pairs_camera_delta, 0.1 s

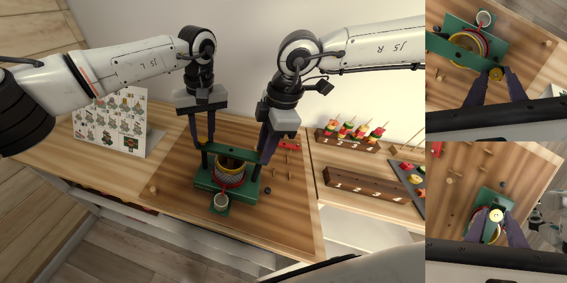R 146 33 447, 0 70 71, -2 71 -70, 38. L -30 -5 487, 0 71 70, -96 20 -20, 38. Base. Head -14 45. Camera 550, 0 -71 -71

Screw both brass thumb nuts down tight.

R: position x=+0 y=+0 z=+0 rotation rx=+0.0 ry=-13.1 rz=-13.1 | L: position x=+0 y=+0 z=+0 rotation rx=+0.0 ry=-13.1 rz=-13.1 | base forward=+0 left=+0 turn_left=+0.0 | head pan=+0.1 tilt=+0.0
